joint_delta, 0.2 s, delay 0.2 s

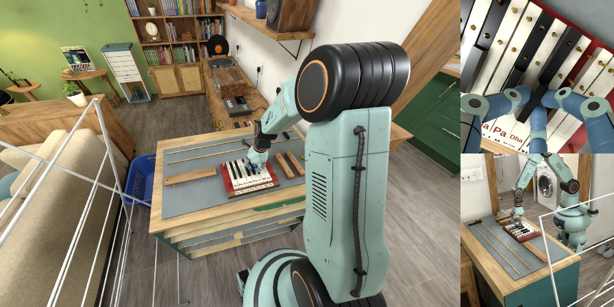R joints 6 27 115 7 30 78, 456 -35 65, 7 4 -100, 1 -100 -4, 12, tips 0 -17 147, 9 8 145, -11 8 145. Torso joints 317. Base. Head -14 49. Camera 44 191 687, 64 -16 -75, -25 -97 0

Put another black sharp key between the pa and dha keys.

R500495500499505501512t500498500i508502502m494502502 B500500500
